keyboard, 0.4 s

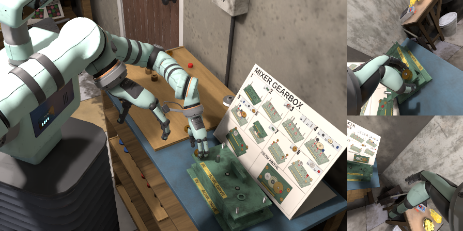R -63 536 589, 0 100 0, 93 0 -37, 81, tips 13 -10 103, 18 89 104, 3 90 105. L 72 911 887, 0 100 0, -46 0 89, 40, tips 13 -14 104, 20 -67 105, 5 -66 105. Base. Camera 1848, 0 65 76, 100 0 0

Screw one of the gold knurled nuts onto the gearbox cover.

L> a20 f1 s3 x4 index 1 0 0 middle 0 3 -1
